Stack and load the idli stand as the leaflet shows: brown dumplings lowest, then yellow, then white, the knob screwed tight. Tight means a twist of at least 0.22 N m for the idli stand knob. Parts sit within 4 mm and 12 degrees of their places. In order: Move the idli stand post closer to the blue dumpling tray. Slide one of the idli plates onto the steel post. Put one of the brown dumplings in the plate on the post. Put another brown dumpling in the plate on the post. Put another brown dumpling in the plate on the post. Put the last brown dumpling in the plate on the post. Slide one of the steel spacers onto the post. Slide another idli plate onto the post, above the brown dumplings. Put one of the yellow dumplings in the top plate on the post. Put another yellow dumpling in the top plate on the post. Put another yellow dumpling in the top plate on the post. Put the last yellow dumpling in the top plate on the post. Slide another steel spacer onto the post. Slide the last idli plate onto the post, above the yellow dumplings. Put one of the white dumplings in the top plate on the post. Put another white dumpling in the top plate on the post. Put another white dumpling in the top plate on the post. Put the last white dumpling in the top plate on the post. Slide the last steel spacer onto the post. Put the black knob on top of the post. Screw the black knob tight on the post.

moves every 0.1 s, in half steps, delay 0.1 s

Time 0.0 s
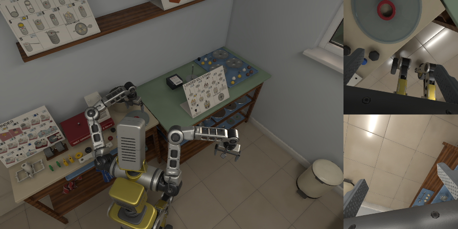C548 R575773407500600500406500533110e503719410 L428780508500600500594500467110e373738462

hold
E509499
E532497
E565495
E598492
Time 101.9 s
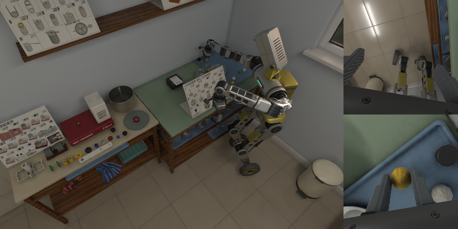C548 R571823712473596495478499597031e608753649 L566746468500600500486500599110e631704440

R487462434499466499500
R487466431499464499508
R487468431499464499500
R489470433499464499500
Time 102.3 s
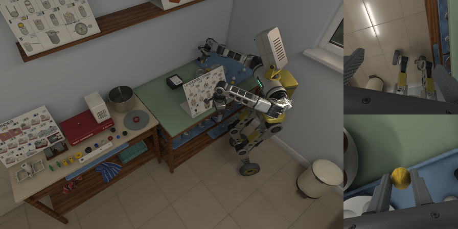C548 R568814697475596488454499589030e598743638 L566746468500600500486500599110e631704440

R487472434499464499500
R486474433500464500500e478466453
R487474434500464500500
R489476433500464500500
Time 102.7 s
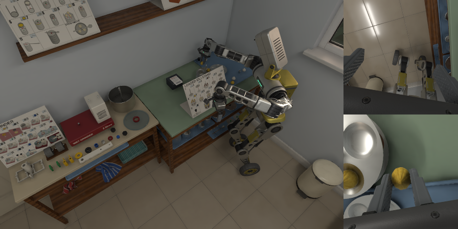C548 R565808683479596482432499573029e592736627 L566746468500600500486500599110e631704440

R487480434499464499500
R487486434499464499500
R489502435500464500500
R489518438500468500500
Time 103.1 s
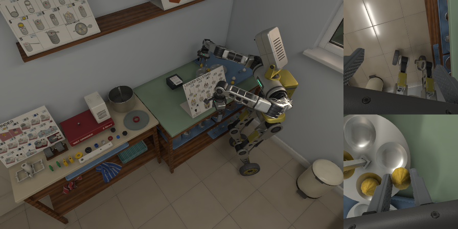C548 R563805669485596477415499552029e589732616 L566746468500600500486500599110e631704440

R493534461499480499500e493510478
R498544485499490499500e497518497
R500536497e499518504
R500524500e500510503
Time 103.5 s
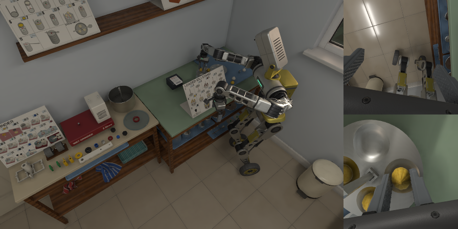C548 R562812662489596475408500540029e587734610 L566746468500600500486500599110e631704440

Re500504503
hold
R500500500
hold
R500500500500500500510
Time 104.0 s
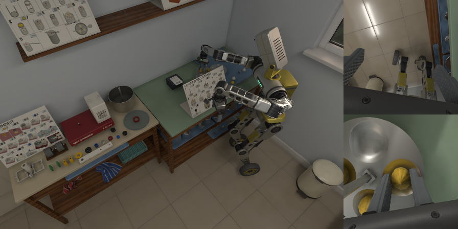C548 R562814662489596475408500540029e587735611 L566746468500600500486500599110e631704440

R500500500500500500509
hold
hold
R500494500
R501468501
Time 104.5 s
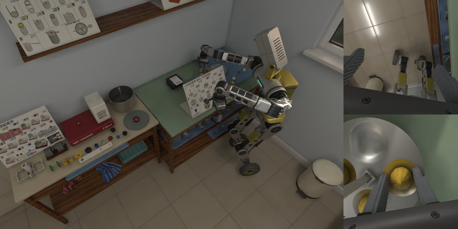C548 R562814662489596475408500540038e587735611 L566746468500600500486500599110e631704440

R507440504500498500500
R531434520500490500500
R557446536500480500500
R582476532500472500500e512474522
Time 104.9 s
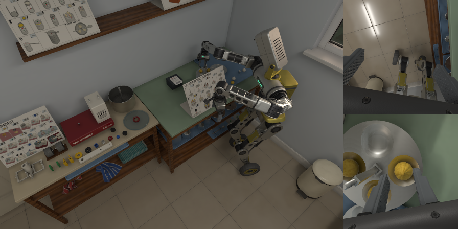C548 R563806662489596475408500539038e588730611 L566746468500600500486500599110e631704440

R597502516500466500505e509482514
R602520490500464500500e501492496
R601526471501466499500e496494480
R597530457501466499500e495494473
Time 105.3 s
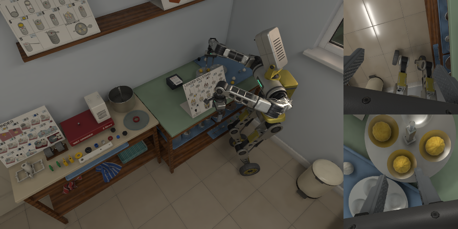C548 R584803667495596473401499515043e590726614 L566746468500600500486500599110e631705440

R593530450499466499500e496496478
R591532445499468499500e495498473
R590532444500468500500e495500476
R588532443501468499500e498500482
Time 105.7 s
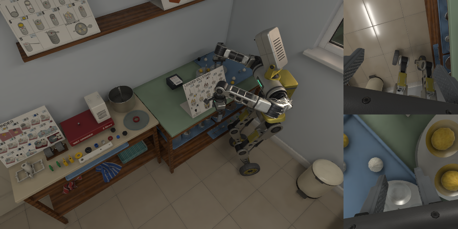C548 R604809657502596473400499490043e589725608 L566746468500600500486500599110e631704440

R588532443500468497500
R587532441499468499500
R585530443500470500500
R576528450500472500500
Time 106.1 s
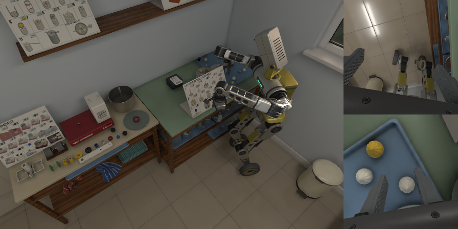C548 R623816644508596474406499467043e588725605 L566746468500600500486500599110e631705440

R562522459500476497500
R536512476
R512504492500496500500
hold
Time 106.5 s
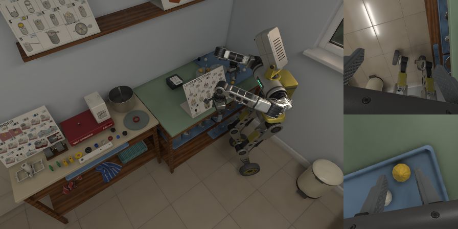C548 R636821636513596476412500453043e588727606 L566746468500600500486500599110e631704440

R500500500
R500502500
R500518500
R500534500499500499500
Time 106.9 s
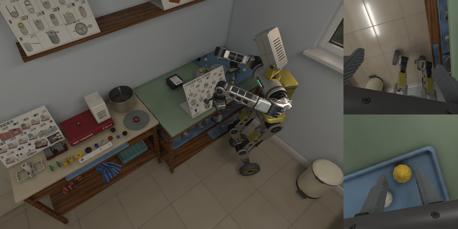C548 R637821635513596476412500452043e588727606 L566746468500600500486500599110e631704440

R499538501
R499532501500500500497
R500520500
R500510500500500500497
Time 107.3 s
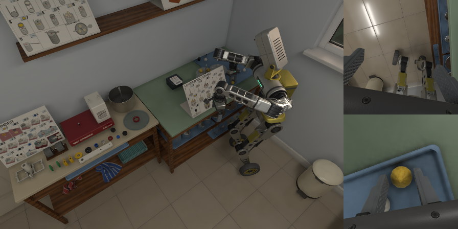C548 R637829635513596475412500452040e587732609 L566746468500600500486500599110e631704440

R500504500
R500502500500500500497
hold
R500500500500500500497
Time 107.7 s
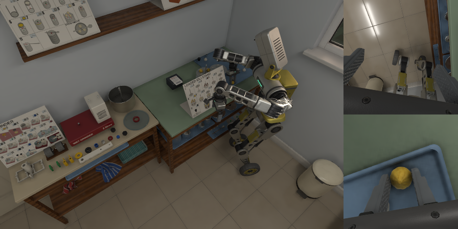C548 R637830636513596476412500452035e587733610 L566746468500600500486500599110e631704440

hold
hold
R496468499500500500497
R487436502500496500500
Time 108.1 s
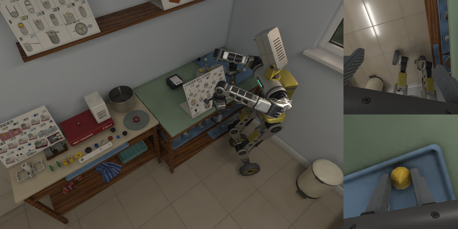C548 R637829636513596475412500452032e587733610 L566746468500600500486500599110e631704440

R466422504500490500500
R444420505500482500500
R430420508500478500500
R424422509500476500497
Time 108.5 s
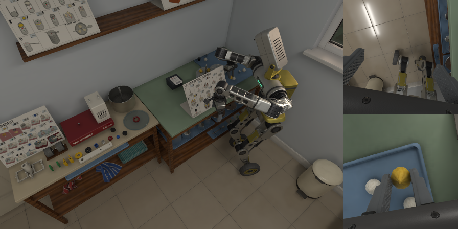C548 R628812636515596477417500444030e588723598 L566746468500600500486500599110e631704440

R420428510500476500496
R414434510500476500508
R408442511500474500500
R406450511500474500500e511486480
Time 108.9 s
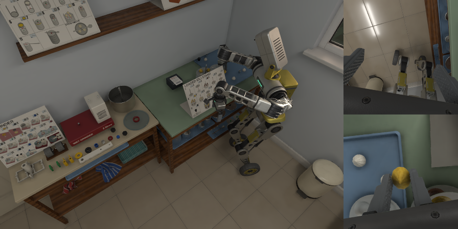C548 R610797639519596481428500430028e591716584 L566746468500600500486500599110e631704440

R401460512500476500500
R399470513499476501500
R396484513499476501500
R394498511500476500500
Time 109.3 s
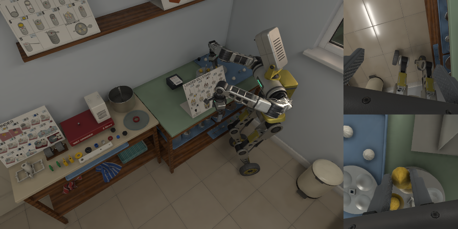C548 R592790641523596484441500419029e592716582 L566746468500600500486500599110e631705440

R400522511501478501500e483530530
R410548509500480503500e482538535
R432576508500484503500e480550533
R458592507499490501500
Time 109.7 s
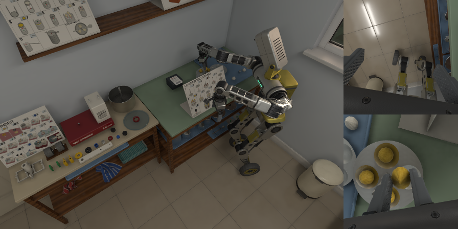C548 R568795643525596488457501410029e589722588 L566746468500600500486500599110e631704440

R480586504
R493568502
R500544500501500501500
R501526501
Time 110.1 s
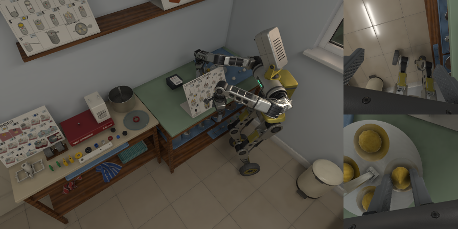C548 R564812644525596489459500409029e586733592 L566746468500600500486500599110e631704440

R500512500
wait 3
R501500501500500500510
hold
R500500500
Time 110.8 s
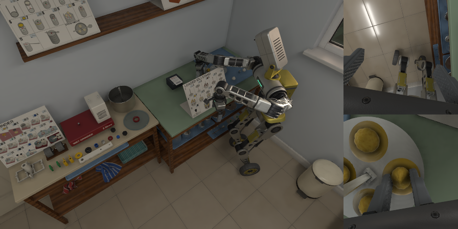C548 R564814644525596489460500409029e585735592 L566746468500600500486500599110e631704440

hold
hold
hold
R500484500
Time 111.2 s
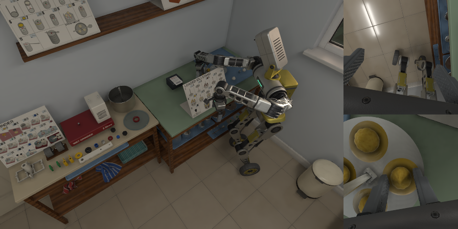C548 R564814644525596489459500409039e585735592 L566746468500600500486500599110e631704440

R501456499
R507428495e509452487
R515410489e513440482
R533418479
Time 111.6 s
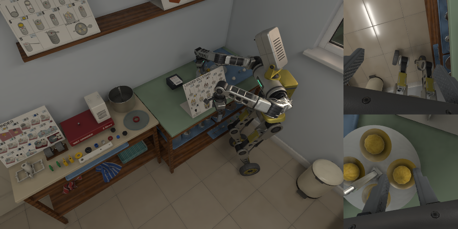C548 R565803643525596489459500409039e586730590 L566746468500600500486500599110e631704440

R558446464499502499500
R581478466500504497494
R593504488500504497500
R597520510e507486495
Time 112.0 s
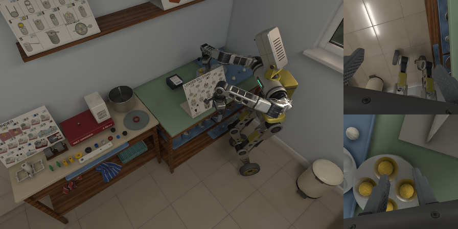C548 R577793638525596489458500409037e590720580 L566746468500600500486500599110e631704440

R597528524498502496500e499490518
R596528534498502496500
R592528542500504497500
R591530543500504497500
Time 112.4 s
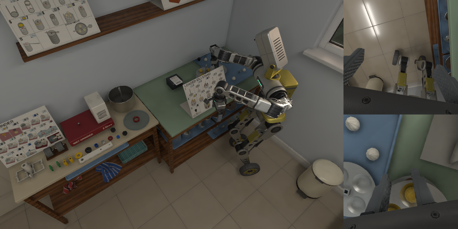C548 R600799643526596487456500410033e591718583 L566746468500600500486500599110e631704440

R590532545
R588530546500502497500e496508572
R587530548e500508582
R587530548499502499500e503512585
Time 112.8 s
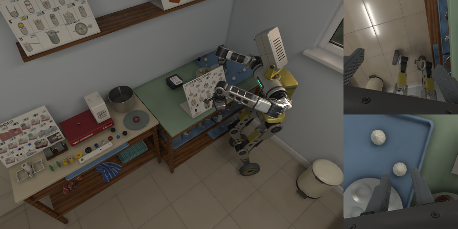C548 R619806653527595486454500411033e589720596 L566746468500600500486500599110e631704440

R588530549500502497500e509518587
R587530548500502497500
R587530548500502497500
R587530548500502497500
